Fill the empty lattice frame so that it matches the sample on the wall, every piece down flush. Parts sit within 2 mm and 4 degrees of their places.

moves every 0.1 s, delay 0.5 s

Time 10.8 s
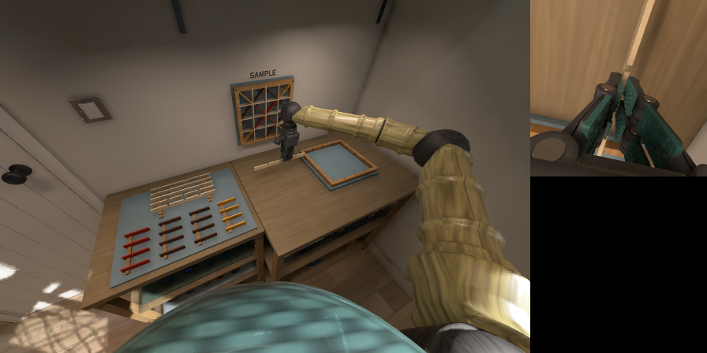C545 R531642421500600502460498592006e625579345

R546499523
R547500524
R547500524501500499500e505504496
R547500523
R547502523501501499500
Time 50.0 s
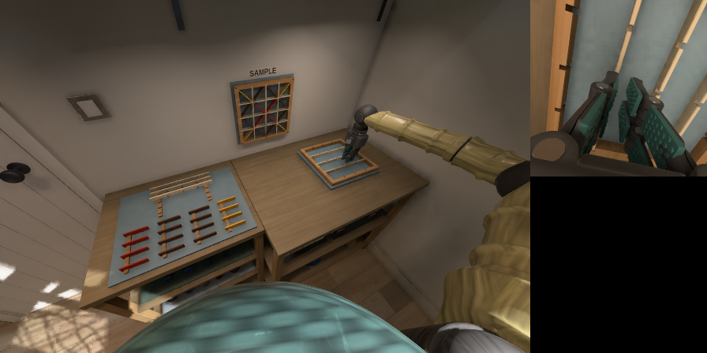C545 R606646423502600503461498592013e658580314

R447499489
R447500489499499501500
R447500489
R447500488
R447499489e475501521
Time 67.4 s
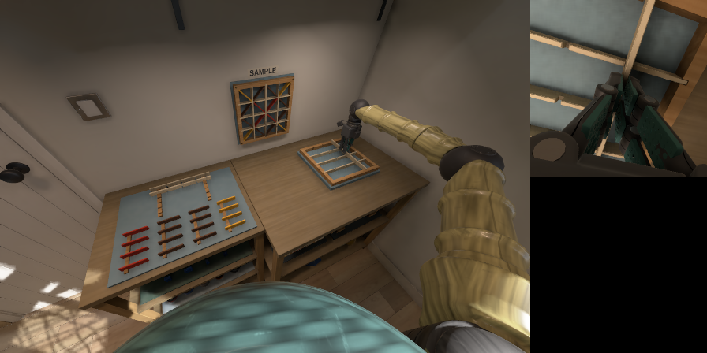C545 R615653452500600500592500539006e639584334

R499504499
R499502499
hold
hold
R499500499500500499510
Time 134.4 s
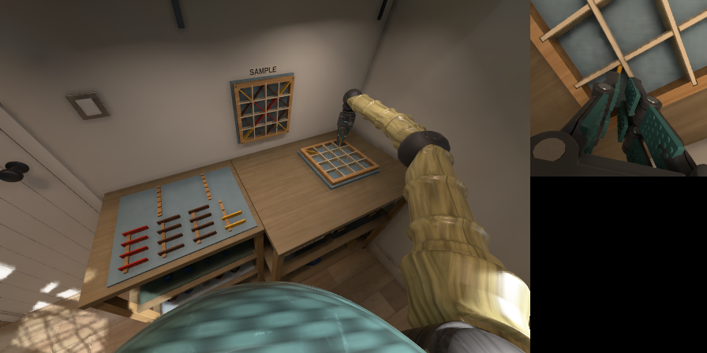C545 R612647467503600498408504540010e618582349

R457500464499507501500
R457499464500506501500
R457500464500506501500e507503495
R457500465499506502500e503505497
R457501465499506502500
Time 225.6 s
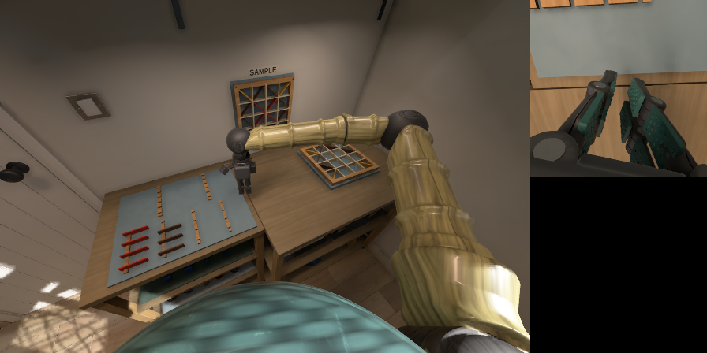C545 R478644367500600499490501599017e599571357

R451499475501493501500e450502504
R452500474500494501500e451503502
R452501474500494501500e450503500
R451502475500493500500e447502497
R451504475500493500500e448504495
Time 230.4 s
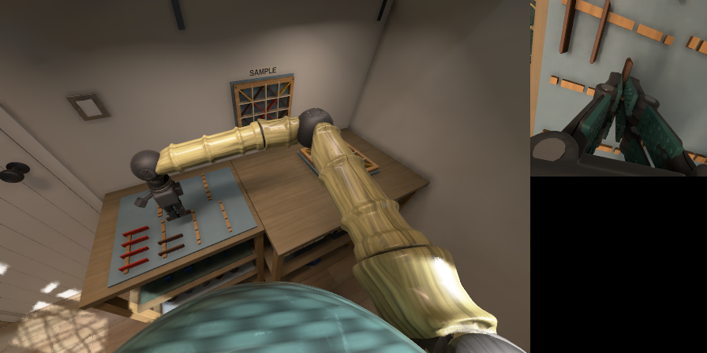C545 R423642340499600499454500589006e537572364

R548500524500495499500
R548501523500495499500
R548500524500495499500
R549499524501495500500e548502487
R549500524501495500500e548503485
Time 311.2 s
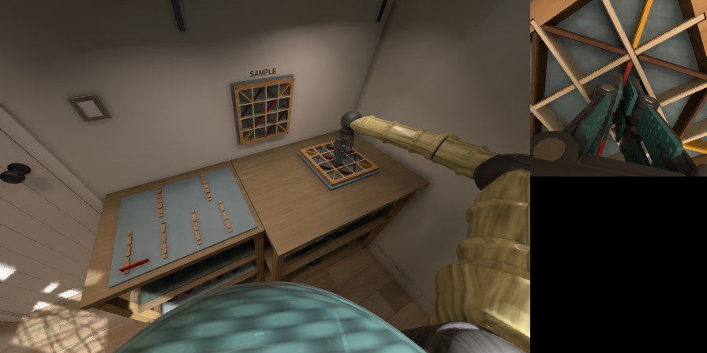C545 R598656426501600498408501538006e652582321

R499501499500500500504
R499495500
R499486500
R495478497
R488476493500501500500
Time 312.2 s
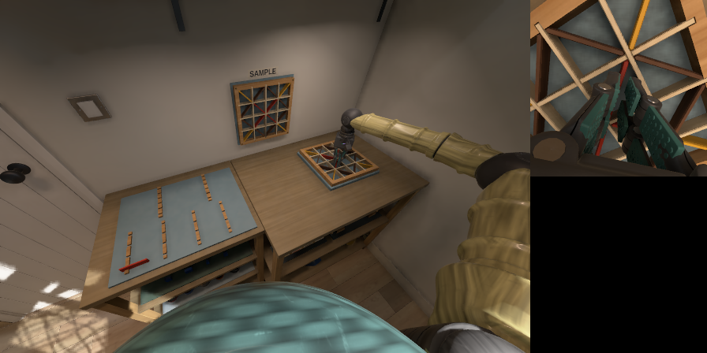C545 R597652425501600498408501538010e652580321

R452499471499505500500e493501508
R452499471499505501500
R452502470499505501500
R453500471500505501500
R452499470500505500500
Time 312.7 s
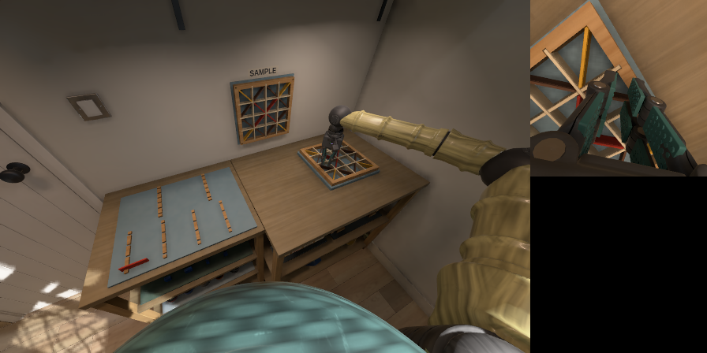C545 R576644412501600499411501546017e652577321

R452499471499505500500e482501517
R452500471499505501500e481501517
R453500471500505501500e479502518
R453498471500504500500
R452499471499504500500
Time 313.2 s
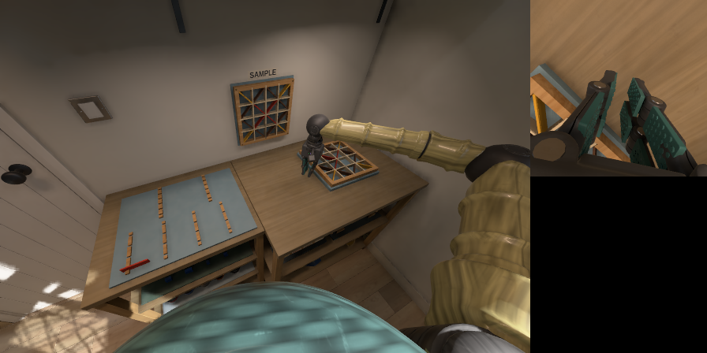C545 R553646398501600499415501553017e647578327

R452501471499505501500
R453500472500505501500e472502520
R454500471500505501500e466503521
R453500471500505500500e465500521
R452500471500505500500e462500521
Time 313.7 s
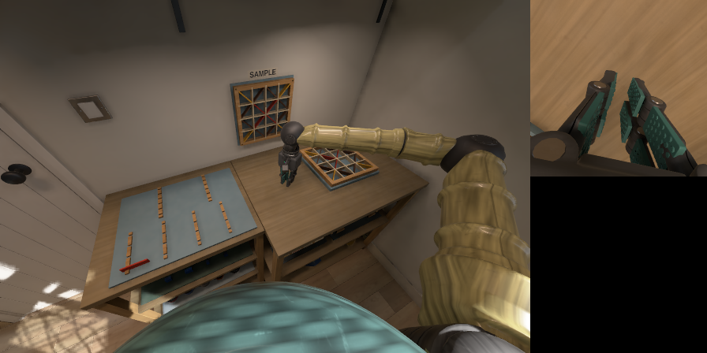C545 R524646381501600499421501561017e636578337

R452498471500505501500e460500520
R453499470500505501500e458501519
R454500470500504500500e456501518
R453501471500504500500e452501517
R453501471499505501500e451502514
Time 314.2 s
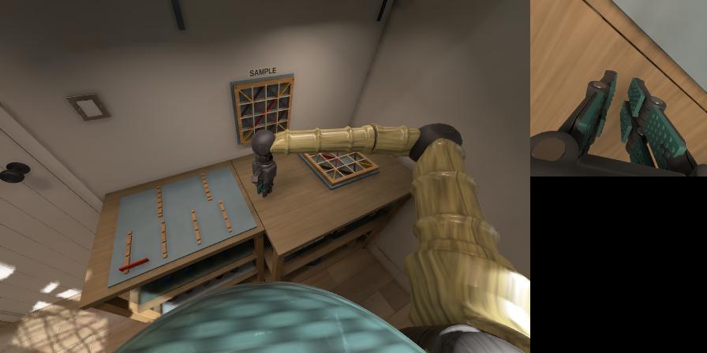C545 R499644365501600499427501569017e619576349

R453499471499505501500e451501513
R454500471500505500500e449503511
R453499472501505501500e447500508
R453502470500505501500e447504506
R453499471500505501500e447502504
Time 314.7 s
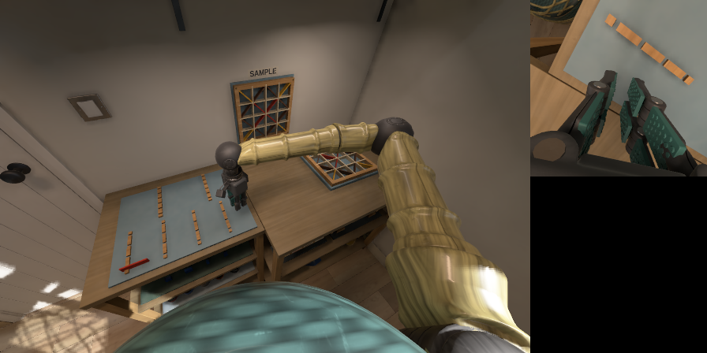C545 R473645350501600499434501575017e594577359

R453499471500505501500e446500501
R453502470500504500500e447502499
R454500471500505500500e445503496
R454498471500505501500
R453501471500505501500
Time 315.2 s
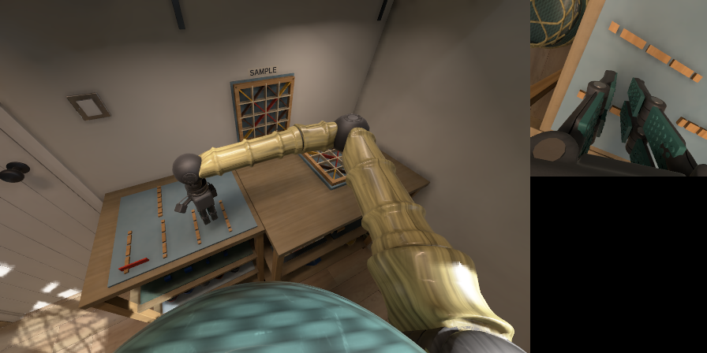C545 R447645334500600499441501581017e565578365

R453502471500505500500
R454502472500505501500e448503486
R454504471500504501500
R457507472500504501500
R460511476500504501500e457509483
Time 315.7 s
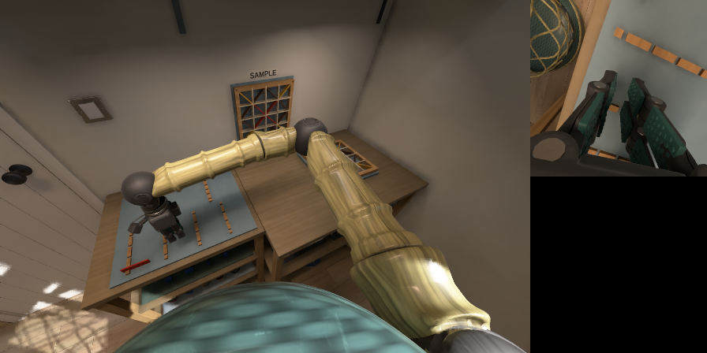C545 R424646320500600499448501586017e535579364

R471517482500503501500
R486518492
R497513499
R501506501
hold
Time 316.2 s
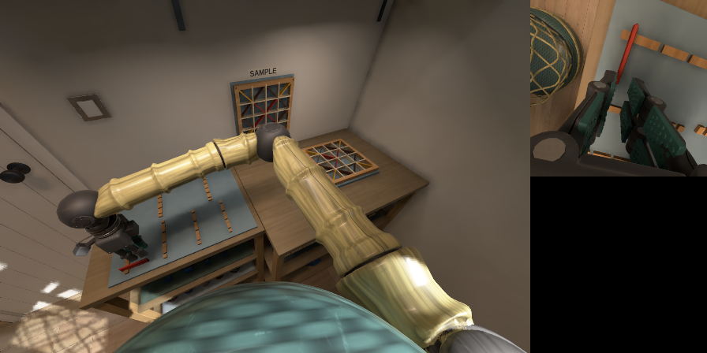C545 R396647303500600499457501590017e506579356

hold
R499505500
R499510500
R499512499
R500510499
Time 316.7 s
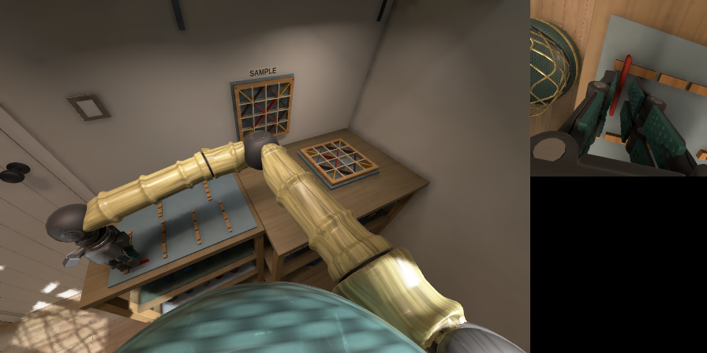C545 R391653300500600499459501591017e498583352

R500507500
hold
R500501500
R500500500500500500483
hold
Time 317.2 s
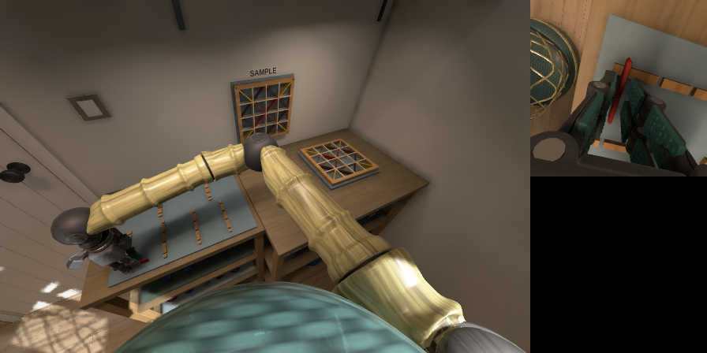C545 R390657300500600499459501591017e498585352

hold
hold
hold
hold
R500496499
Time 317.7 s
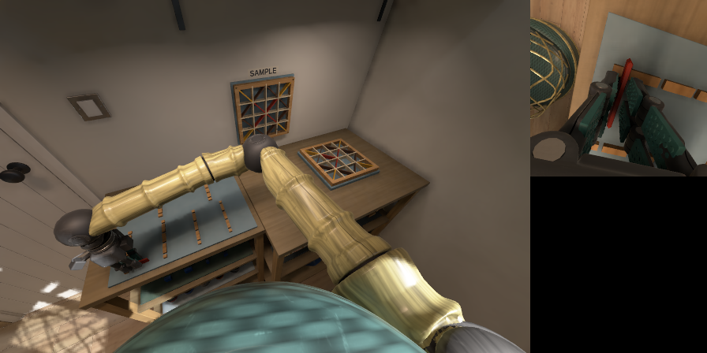C545 R390659300500600499459501591007e497586352

R501491500
R501482500
R504474502e506491503
R516471510500502500500
R530474519500504500500
R541481525499504500500
R545488527499505500500
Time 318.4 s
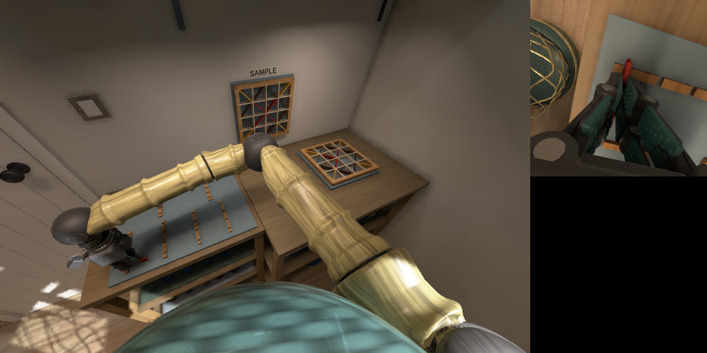C545 R390656300500600499459501591006e498585352

R547495528500505499500
R547498528500505499500e551499513
R547499529500505499500e553500511
R547500529499505499500e555499509
R547499529499505499500e554498506
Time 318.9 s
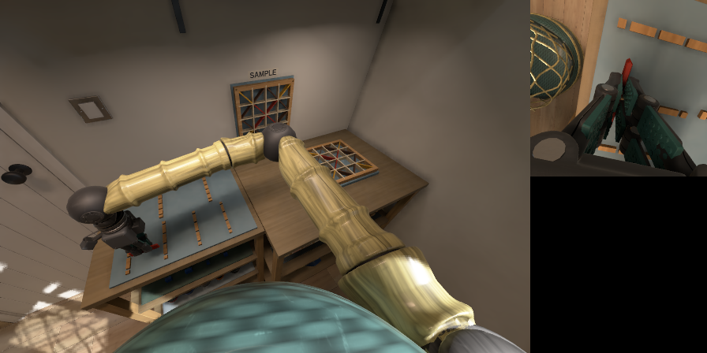C545 R404645308499600499463501593006e511580358

R547500528500505499500e555500504
R547501528500505499500e554499501
R547500529500505499500e556500499
R547500529500505499500
R547499529500505500500
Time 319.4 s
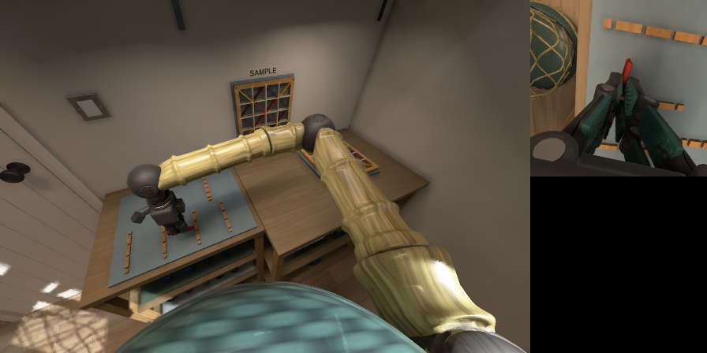C545 R430642324499600498472501596006e540577364

R547501528500505500500
R547500528500505499500e552501489
R546500528500505499500e550501487
R546500528500505499500e549500485
R546499528500505499500e548498483
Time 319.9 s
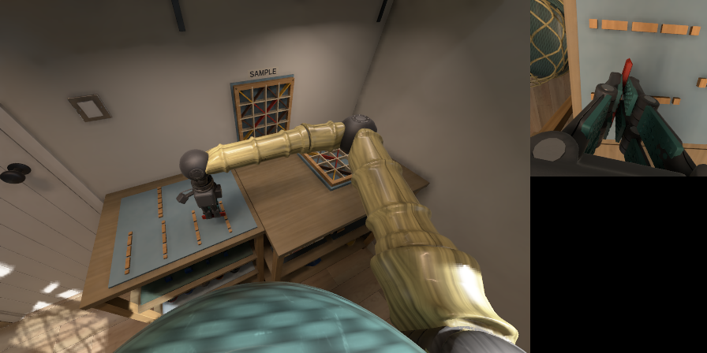C545 R456643339499600498482501598006e571577364

R546500528500505500500e547500481
R547500529500505500500e543501480
R547499529501505499500e542499479
R546501528501505499500e537501479
R546500528500504499500
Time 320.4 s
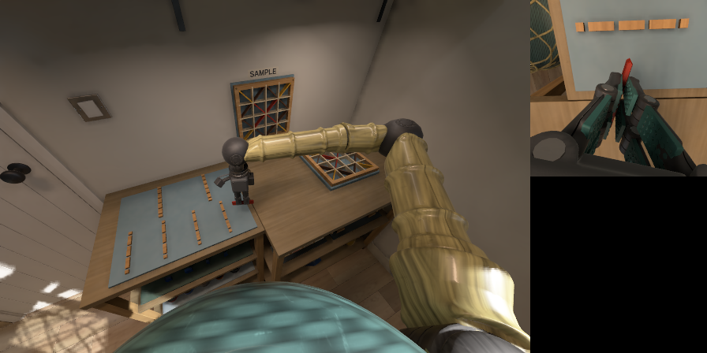C545 R482643354499600498491502600006e599577357

R546498528500504500500
R547500528500505500500
R547500528500505499500e529501478
R546500529500505499500e525503480
R546499528500505499500e524502480
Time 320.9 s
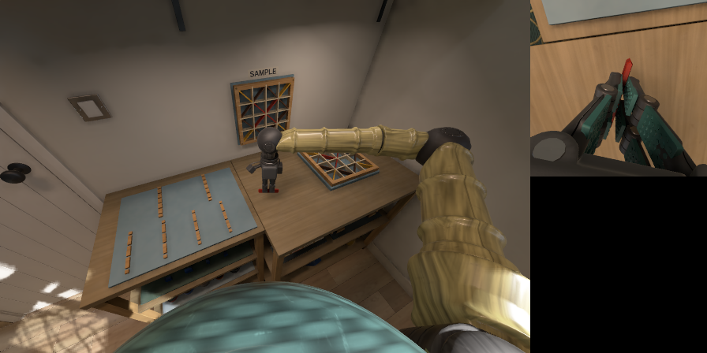C545 R508643370499600499500501600006e623577346

R546499528501505499500e523499480
R546501527501505499500e519502482
R546500528500505500500
R546500528500505500500
R547499528501505499500
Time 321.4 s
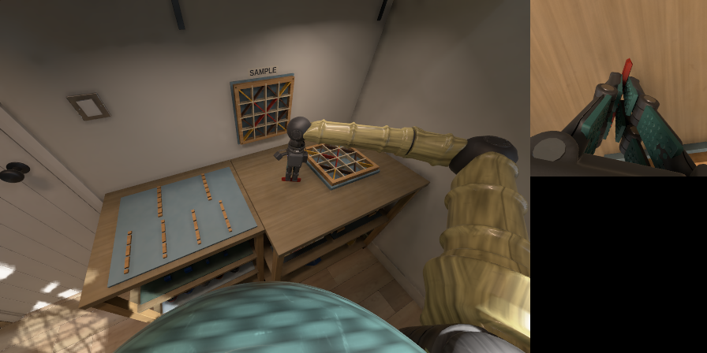C545 R534642385498600498509502600006e640577333

R546499528501505499500
R545499528500505500500e509502490
R546499528500505500500e508504491
R547500528500505499500e506503493
R546500528501504499500
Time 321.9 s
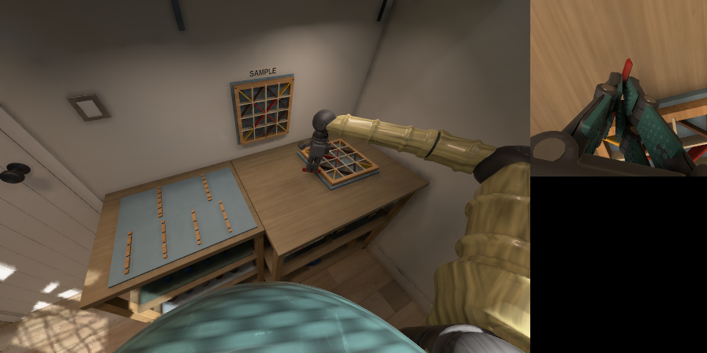C545 R559643400498600498519502598006e650577324

R545500528501504499500
R545501528501505499500
R545503528501505499500
R542507526501505499500
R535511522500504499500e496507505
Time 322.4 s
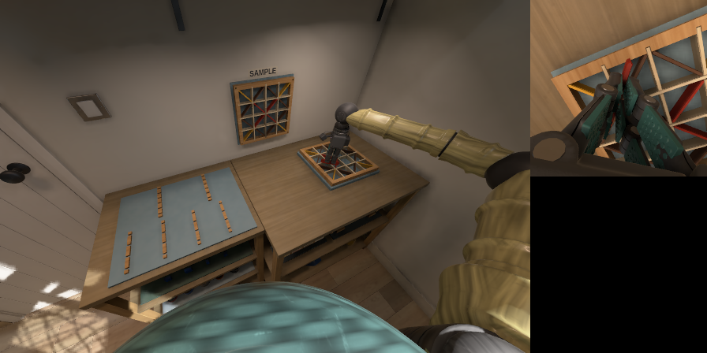C545 R585642416498600498528503596006e654578319

R521514514
R507515506501501499500
R500509501
hold
hold
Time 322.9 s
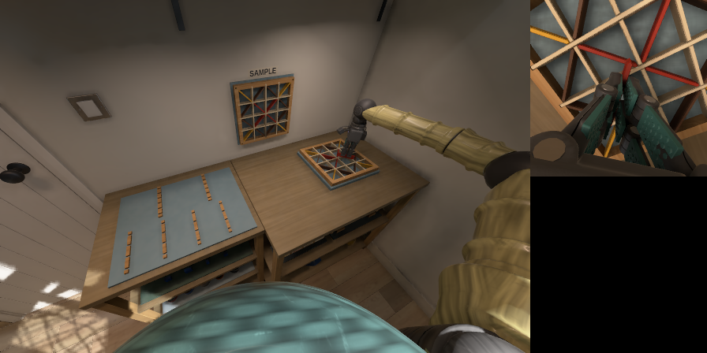C545 R610645430498600498537503593006e654578319

hold
hold
hold
hold
R498499500
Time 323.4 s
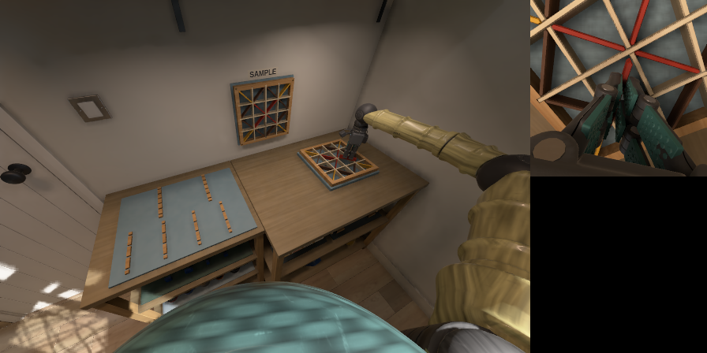C545 R614651433499600499538502593006e653581320

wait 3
R499501499
R498503499
R498504500
R499503500
R499503499
R499504499
R499505500
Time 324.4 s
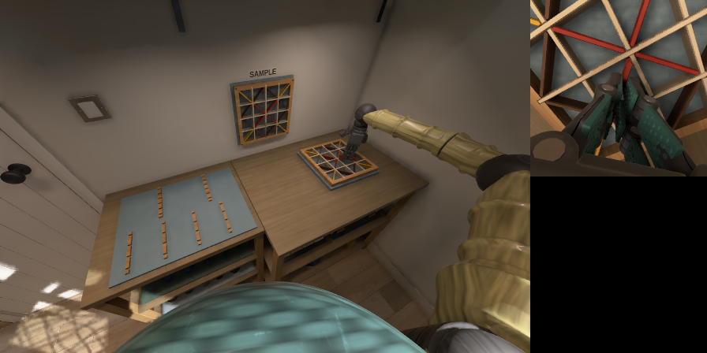C545 R613651433498600499538502593006e653581321

R499508500
R499508500
R499507499
R499505499
R499504499
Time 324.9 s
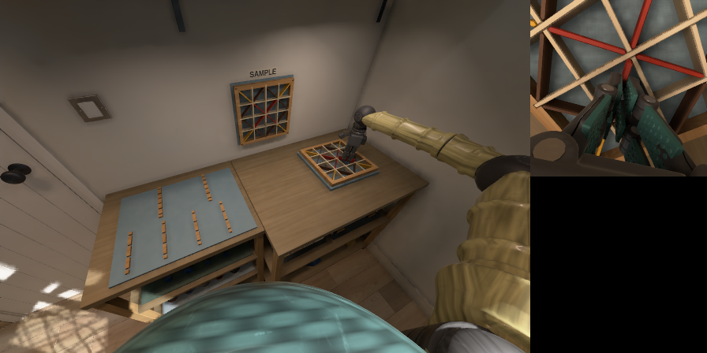C545 R613653433498600499538502592006e653582321

R499502500
hold
hold
R499501500500500500510
R499501500500500500504
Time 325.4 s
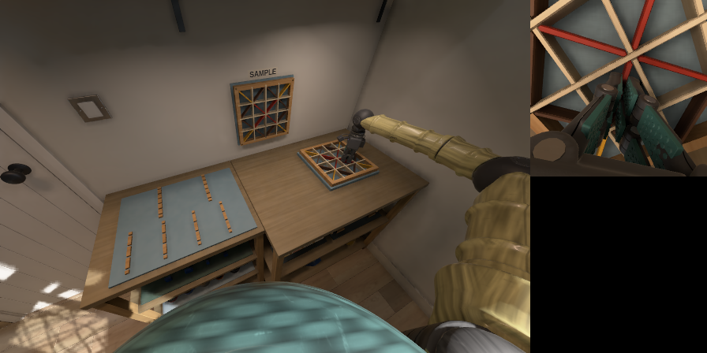C545 R613657433499600499538502592006e652583321

R499496500
R499488499
R499480499
R499475499
R500469500
R501462498
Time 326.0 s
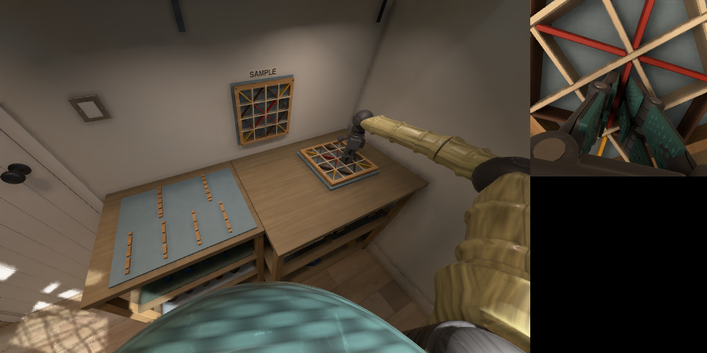C545 R613658433498600499538502593015e652584321

R503455496500500500540e504487495
R504453492500500500540e506488492
R506457490500500500540e507489491
R508463488500500500540
R508472487499500500522
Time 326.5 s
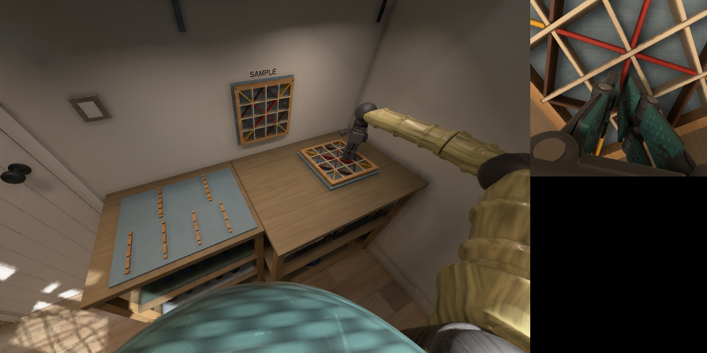C545 R613647433498600499538502593010e653580320

R506482489
R504491493
hold
hold
hold
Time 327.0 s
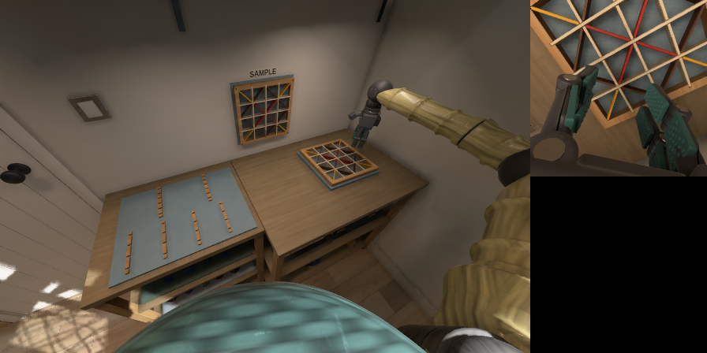C545 R617624428498600500538501593064e657573316

hold
hold
hold
hold
hold
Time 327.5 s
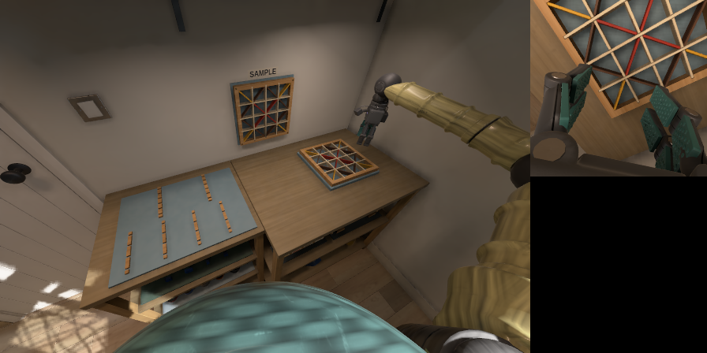C545 R618619425498600499538502593071e659571313

hold
hold
hold
hold
hold
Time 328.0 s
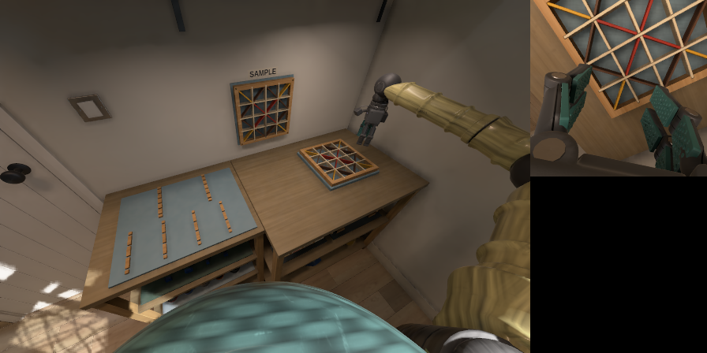C545 R618619425498600499538502593071e659571313

hold
hold
hold
hold
hold
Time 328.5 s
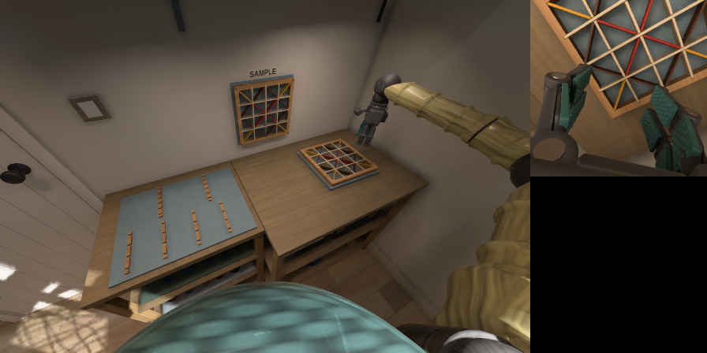C545 R618619425498600499538502593071e659571313

done
